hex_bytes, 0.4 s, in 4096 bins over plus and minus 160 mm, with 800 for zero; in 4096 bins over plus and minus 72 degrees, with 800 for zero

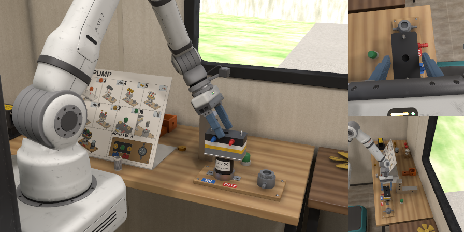R 147 405 1057, 49 84 -22, -40 0 -92, 66. Base. Camera 566, 0 33 94, 100 -1 0

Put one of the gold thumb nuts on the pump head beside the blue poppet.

7737A45C885478E9ABACC800800800
